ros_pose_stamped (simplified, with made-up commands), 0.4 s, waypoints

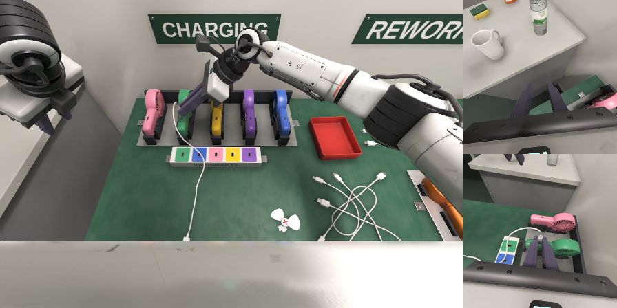R 552 138 116, 0 71 -70, 100 0 -1, 11. L 435 393 195, 20 54 -82, 94 -34 0, 38. Base. Head 0 58. Camera 139 0 532, 53 0 -85, 0 -100 0
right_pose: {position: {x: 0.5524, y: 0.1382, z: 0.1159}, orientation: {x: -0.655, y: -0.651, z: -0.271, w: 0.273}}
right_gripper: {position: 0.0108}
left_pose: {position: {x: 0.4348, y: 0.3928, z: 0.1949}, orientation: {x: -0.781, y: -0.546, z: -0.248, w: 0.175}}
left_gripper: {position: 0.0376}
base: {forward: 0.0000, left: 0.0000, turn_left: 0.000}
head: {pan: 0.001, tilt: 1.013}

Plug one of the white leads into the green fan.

right_pose: {position: {x: 0.5524, y: 0.1372, z: 0.1106}, orientation: {x: -0.653, y: -0.652, z: -0.271, w: 0.273}}
right_gripper: {position: 0.0004}
head: {pan: 0.003, tilt: 1.012}
